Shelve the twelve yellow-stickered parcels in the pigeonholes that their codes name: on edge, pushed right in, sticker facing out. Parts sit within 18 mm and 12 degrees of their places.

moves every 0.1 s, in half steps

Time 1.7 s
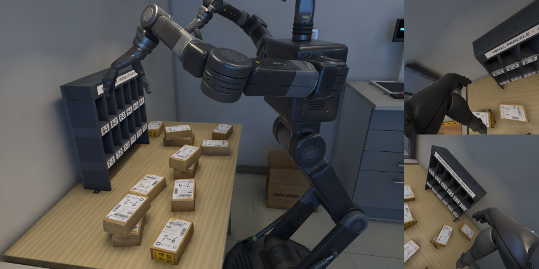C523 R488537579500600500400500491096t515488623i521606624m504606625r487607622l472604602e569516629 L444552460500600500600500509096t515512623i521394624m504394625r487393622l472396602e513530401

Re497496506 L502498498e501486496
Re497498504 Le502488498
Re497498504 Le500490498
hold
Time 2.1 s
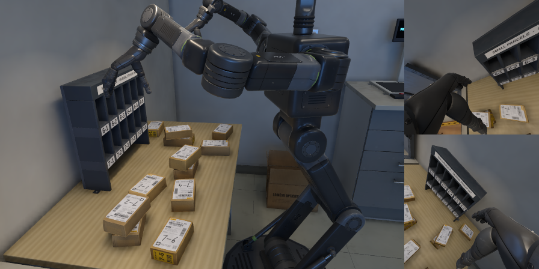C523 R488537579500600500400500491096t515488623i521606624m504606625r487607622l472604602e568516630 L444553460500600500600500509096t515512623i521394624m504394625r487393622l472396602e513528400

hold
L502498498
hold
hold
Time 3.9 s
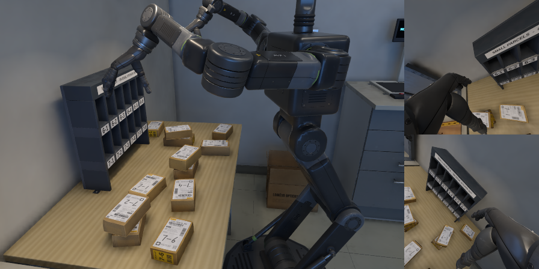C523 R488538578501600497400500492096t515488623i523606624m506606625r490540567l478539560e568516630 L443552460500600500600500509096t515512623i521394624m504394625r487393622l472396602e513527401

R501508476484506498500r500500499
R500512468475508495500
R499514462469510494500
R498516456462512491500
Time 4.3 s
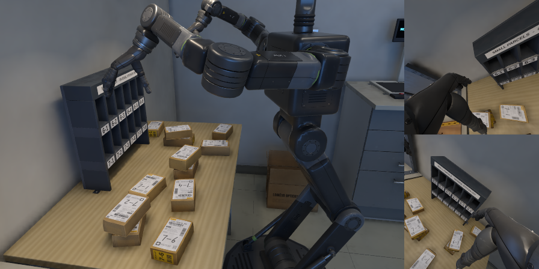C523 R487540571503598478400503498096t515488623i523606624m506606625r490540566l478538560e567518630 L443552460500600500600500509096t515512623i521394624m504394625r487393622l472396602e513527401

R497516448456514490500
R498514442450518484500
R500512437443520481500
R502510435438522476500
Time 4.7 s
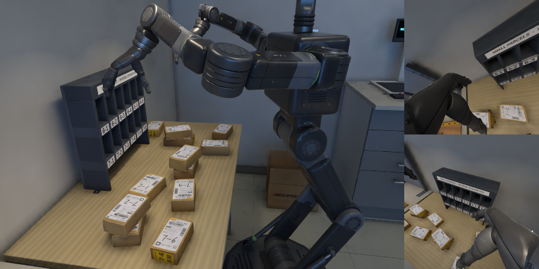C523 R487543558509582444402516508096t515488623i523606624m506606625r490540566l478538560e565524631 L443552460500600500600500509096t515512623i521394624m504394625r487393622l472396602e513527401

R501504433434526472500
R502500435429528465500
R500494436424530458500
R498490442421532452500
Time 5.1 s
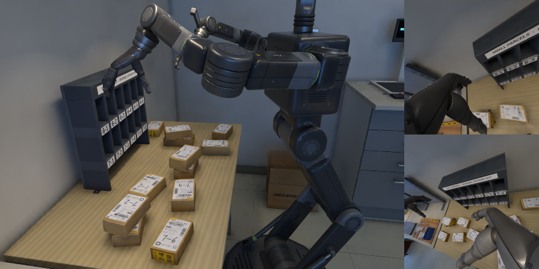C523 R487542543510540409412547511096t515488623i523606624m506606625r490540566l478538560e563533632 L443552460500600500600500509096t515512623i521394624m504394625r487393622l472396602e513527401

R495486448420532444500
R492482455417532438500
R487482465414532431500
R484484474411530423500
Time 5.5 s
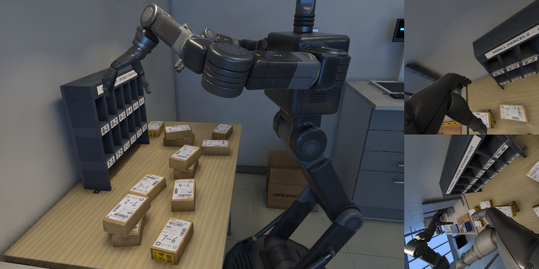C523 R484536535492479402444582487096t515488623i523606624m506606625r490540566l478538560e562544631 L443552460500600500600500509096t515512623i521394624m504394625r487393622l472396602e513527401

R480490484410528417500
R475496493412526415500e503556492
R472506502409524409500e507562489
R473516508407520405500e510564487
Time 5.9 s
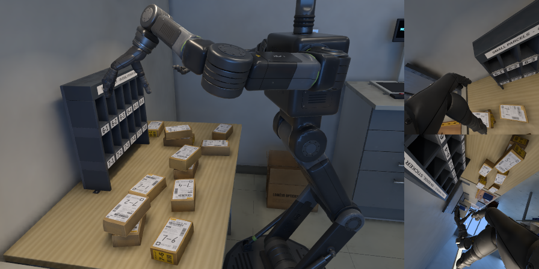C523 R476535536450443435491578438096t515488623i523606624m506606625r490540566l478538560e563556630 L443552460500600500600500509096t515512623i521394624m504394625r487393622l472396602e513528401

R474526514407518403500e514560484
R474540516404516402500e516560482
R478552515402512402500e517558480
R483562512403510404500e519556477
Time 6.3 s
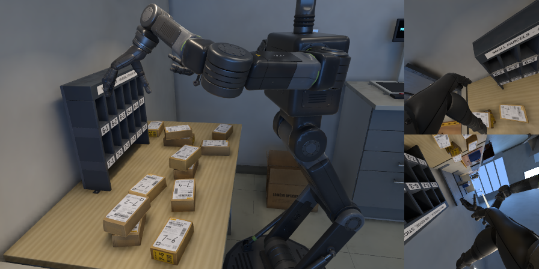C523 R469545541409464477518515403096t515488623i523606624m506606625r490540566l478538560e566568626 L443552460500600500600500509096t515512623i521394624m504394625r487393622l472396602e513528401

R487570510403510404500e521556477
R495574507403510408500e523552475
R502578502403510410500e525550475
R510578497404512414500e527546474
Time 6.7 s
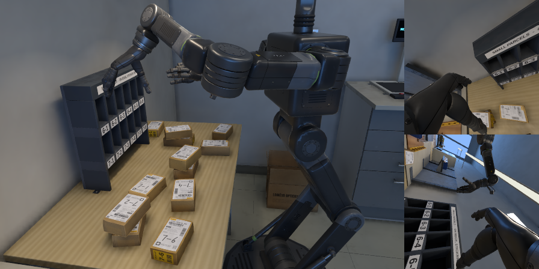C523 R467564543402520491496442418096t515488623i523606624m506606625r490540566l478538560e571579621 L443552460500600500600500509096t515512623i521394624m504394625r487393622l472396602e513528401

R515582492408512417500e527544474
R521576489411512423500e527538474
R524576485413514425500e527536472
R528570482418516430500e527534472
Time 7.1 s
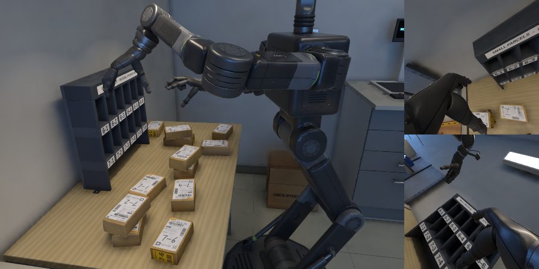C523 R472582540424559473450420468096t515488623i523606624m506606625r490540566l478538560e576587615 L443552460500600500600500509096t515512623i521394624m504394625r487393622l472396602e513528401

R532566480425518435500e525530473
R534562479429518439500e525526475
R533554477436518442500e523524477
R533550477441518447500e521522477
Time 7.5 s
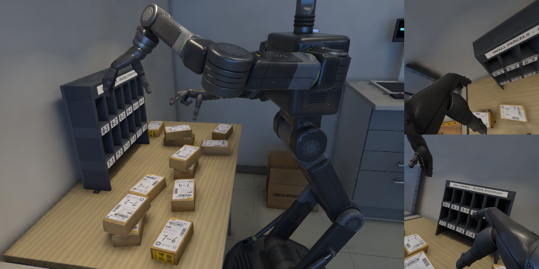C523 R480595535447568449418444512096t515488623i523606624m506606625r490540566l478538560e582593610 L444552460500600500600500509096t515512623i521394624m504394625r487393622l472396602e513528401

R532542480447518452500e519518479
R532540480454518456500e518516482
R530534482461516461500e516512484
R526528484468514468500e514510486
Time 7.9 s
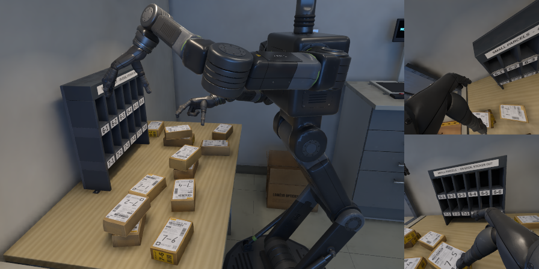C523 R486603531459563434409478536096t515488623i523606624m506606625r490540566l478538560e586597605 L444552460500600500600500509096t515512623i521394624m504394625r487393622l472396602e513528401

R522520485472512473500e511508489
R519516487477510477500e509508489
R515512490484508482500e507506493
R509508495491504489500
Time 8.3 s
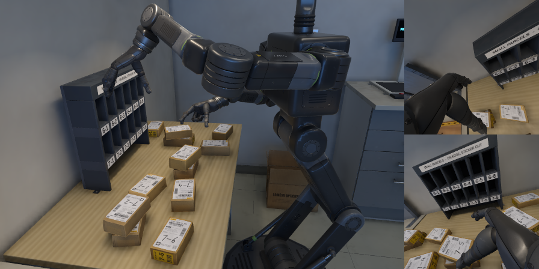C523 R490606528463558427410498544096t515488623i523606624m506606625r490540566l478538560e588598603 L444552460500600500600500509096t515512623i521394624m504394625r487393622l472396602e513528401

R506504497495502495500
hold
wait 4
R500496498
hold
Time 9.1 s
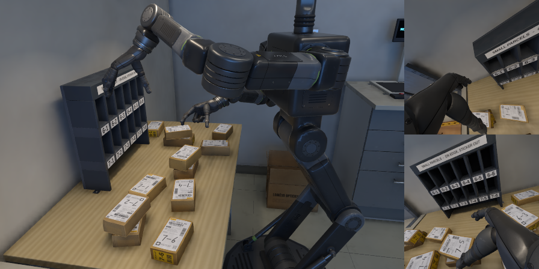C523 R490607528464557426410500544096t515488623i523606624m506606625r490540566l478538560e588599603 L444552460500600500600500509096t515512623i521394624m504394625r487393622l472396602e513528401

R502496498
hold
hold
hold
R502512500
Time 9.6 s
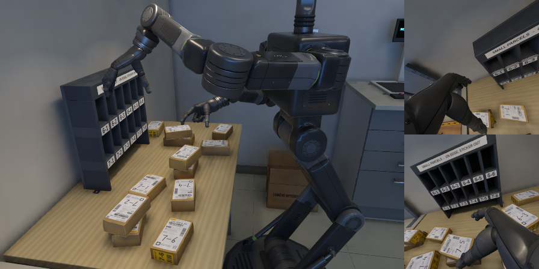C523 R490606528464557426410500544096t515488623i523606624m506606625r490540566l478538560e588599603 L444552460500600500600500509096t515512623i521394624m504394625r487393622l472396602e513528401

R502528500
R502546498
R500556498
R502554498
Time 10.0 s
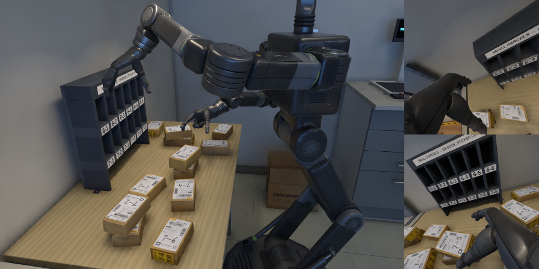C523 R490615528464557426410500544096t515488623i523606624m506606625r490540566l478538560e592600600 L444552460500600500600500509096t515512623i521394624m504394625r487393622l472396602e513528401

R502542500
R502524500
R500510500
hold
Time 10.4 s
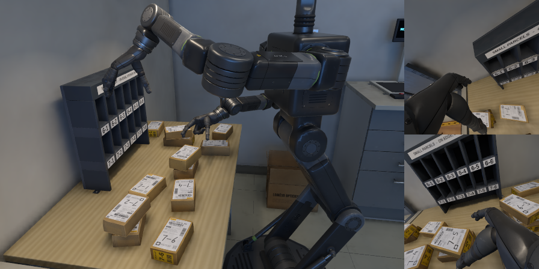C523 R491621528464557426410500544096t515488623i523606624m506606625r490540566l478538560e594601598 L444552459500600500600500509096t515512623i521394624m504394625r487393622l472396602e513528401

hold
hold
R497506492
R494514485
R489524475500502500500
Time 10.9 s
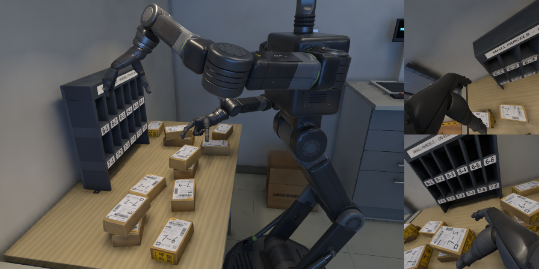C523 R490623527464557426410500544096t515488623i523606624m506606625r490540566l478538560e594602596 L444552460500600500600500509096t515512623i521394624m504394625r487393622l472396602e513528401

R486532470e489526465
R484536468
R486536468
R488528473
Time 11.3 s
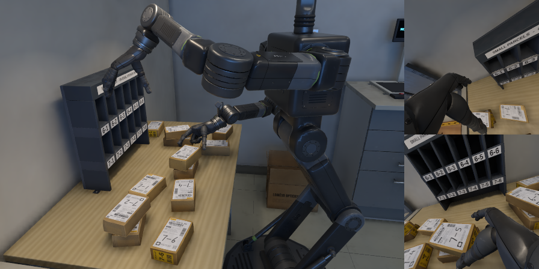C523 R486630521463557427411500545096t515488623i523606624m506606625r490540566l478538560e591607589 L444552459500600500600500509096t515512623i521394624m504394625r487393622l472396602e513528401

R491520481
R497510490
R499504496
hold
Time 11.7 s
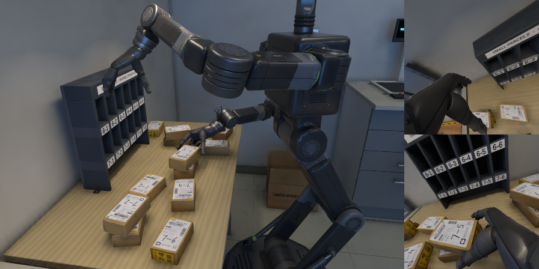C523 R485633518463557427411500545096t515488623i523606624m506606625r490540566l478538560e591609585 L444552459500600500600500509096t515512623i521394624m504394625r487393622l472396602e513528401

hold
R500498500
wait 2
Rt500505501i500491501m500494500
Rt500511501i500486501m500489500
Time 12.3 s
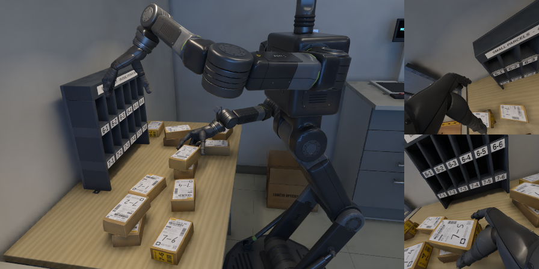C523 R485633518463557427411500545095t515491624i523599625m506603625r490540566l478538560e591609585 L444552459500600500600500509096t515512623i521394624m504394625r487393622l472396602e513528401

Rt500512501i501487500m500488500
Rt500513500i501489500m500488500
Rt500513500i500488500m500488500
Rt500499500i499500500m500488500
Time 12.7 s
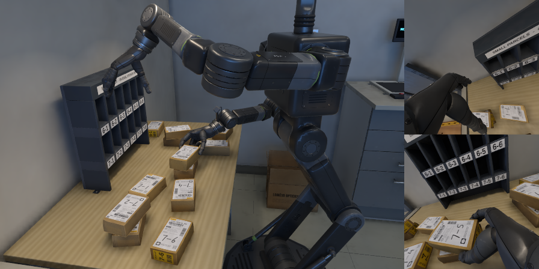C523 R485633518463557427411500545074t515500624i524589625m506590626r490540566l478538560e591609585 L444552459500600500600500509096t515512623i521394624m504394625r487393622l472396602e513528401

Rt500510501i499496500m500498500r500500499l501501499
Rt501520500i499493500m500497499r500500497l501500497
Rt501529499i500489500m500494499l501500497
Rt501526499m500490499r500500497l501500497
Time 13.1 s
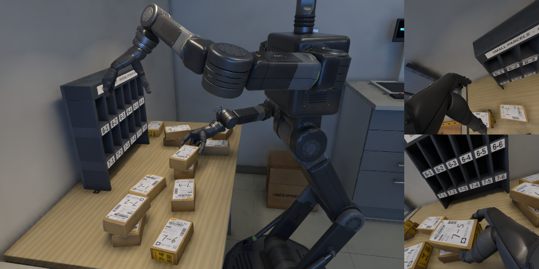C523 R485633518463557427411500545073t515503624i524590625m506591625r490540563l479539557e591609585 L444552459500600500600500509096t515512623i521394624m504394625r487393622l472396602e513528401

R500492500i499486500m500488499r500500497l501501497
R502482500i499486500r500500497
R501466508497506496500t502524499r500500497l500500498
R501452520492518487500r500501497l500500498
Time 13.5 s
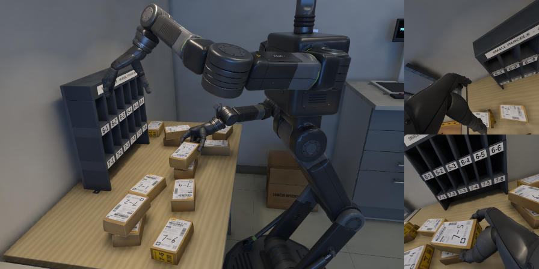C523 R485629519462557427412503548072t514503624i524589625m506590625r490540560l479539554e591609586 L444552459500600500600500509096t515512623i521394624m504394625r487393622l472396602e513528401

R499442540483528476500e496502497
R496444561476536469500r500501498l500501498e492502501
R494454579472542467500e492500501
R493464588469546466500e496502497
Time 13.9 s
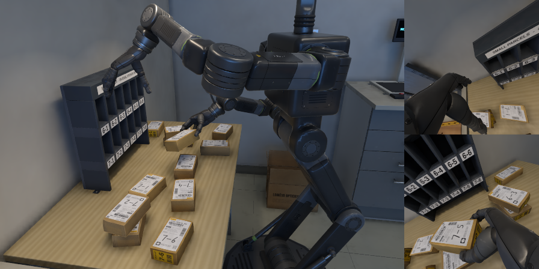C523 R484619533455554429431530566072t514503624i524589625m506590625r490541558l479540552e590610585 L444552459500600500600500509096t515512623i521394624m504394625r487393622l472396602e513528401

R494472594466546468500r500501499l500501499e496500499
R494478596462546471500e496502501
R495482598458546473500e498502498
R494484596457546477500r499501499e499502496
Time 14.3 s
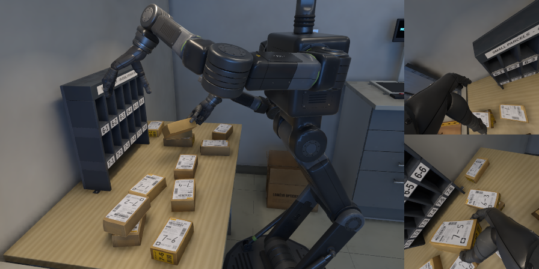C523 R482614553442545432464561570072t515503624i524589625m506590625r490542557l478541551e589610585 L444552459500600500600500509096t515512623i521394624m504394625r487393622l472396602e513528401

R495486598455548482500
R496488595456546486500
R494490596454546490500
R494492596453546494500
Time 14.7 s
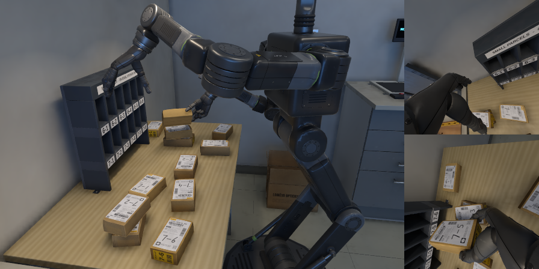C523 R480612573425530441492584553072t515503624i524589625m506590625r490543556l478541551e589611582 L444552460500600500600500509096t515512623i521394624m504394625r487393622l472396602e513528401

R496494595453546498500
R496494593454546500500
R496494593452546504500e487510479
R494496592453548510500e485512476
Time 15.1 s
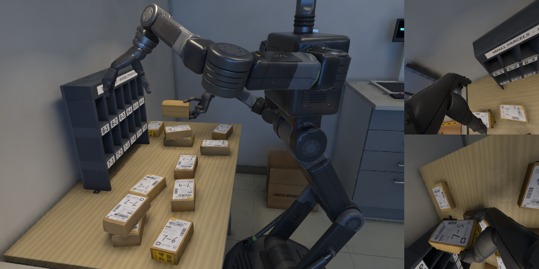C523 R479610594408512462504598522072t515503624i524589625m506590625r490543556l478541551e587613578 L444552460500600500600500509096t515512623i521394624m504394625r487393622l472396602e513528401

R495496581459542511500
R496496563469534510500
R497496541481522507500
R499498520491512505500
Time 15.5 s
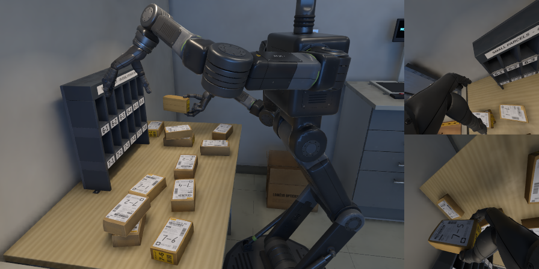C523 R477610607402501481500600501072t515503624i524590625m506590625r490543556l478541551e584615574 L444552460500600500600500509096t515512623i521394624m504394625r487393622l472396602e513528401

R501496506496504503500
R502496500
hold
hold
B499504504
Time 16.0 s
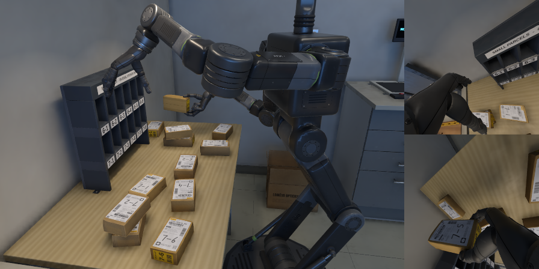C523 R477610607402500482500600500072t515503624i524590625m506590625r490543556l478541551e583615574 L444552460500600500600500509096t515512623i521394624m504394625r487393622l472396602e513528401

B497515516
B494530533
B491543547
B489551555
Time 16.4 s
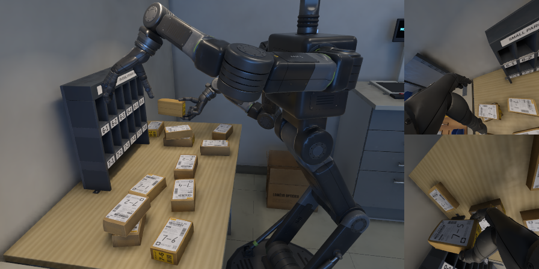C523 R471610588404500474500600500072t516503624i524590625m506590625r490543556l478541551e580615563 L450552439500600499599500517096t515512623i521394624m504394625r487393622l472396602e525528384

B489553556
B490547550
B492536539
B495521524
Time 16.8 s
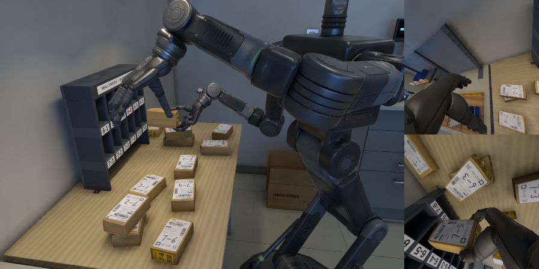C523 R466609549408500460500600501072t516503624i524590625m506590625r490543556l478541551e577615542 L468552397500600501595500531096t515512623i521394624m504394625r487393622l472396602e548528358

hold
hold
hold
hold
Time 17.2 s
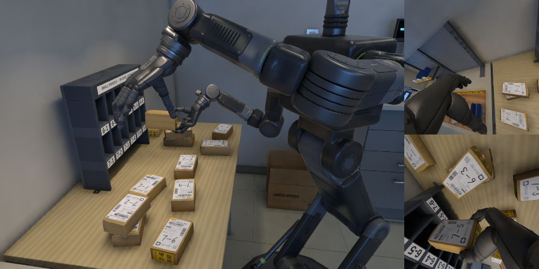C523 R465610549409500459500600500072t516503624i524590625m506590625r490543556l478541551e576615541 L468552398500600499595500533096t515512623i521394624m504394625r487393622l472396602e550528356

hold
hold
hold
hold
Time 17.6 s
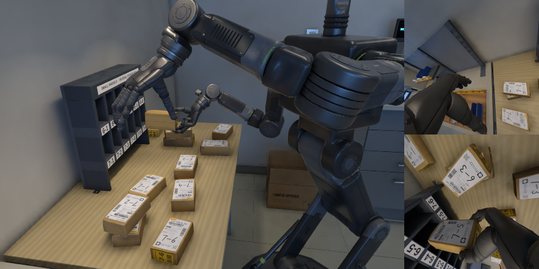C523 R466609547409500458500600500072t516503624i524590625m506590625r490543556l478541551e576615541 L469552395500600500594500533096t515512623i521394624m504394625r487393622l472396602e551528356

hold
hold
R488496502502500498500t500524499i500487500
R474496503503500494500
